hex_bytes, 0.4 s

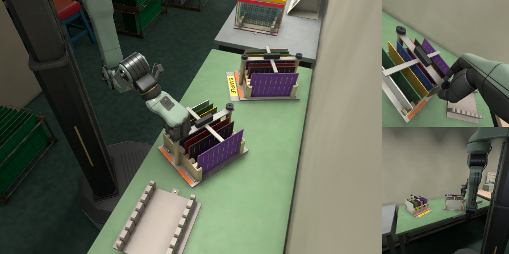R -54 721 642, 0 100 0, 84 0 -54, 17, tips 19 31 149, 20 81 150, 8 52 90, -13 48 80. Base. Camera 901, 0 73 68, 100 1 0

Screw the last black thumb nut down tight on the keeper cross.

7B28357FC800800800D81800800800807801806800800800800800800800800800
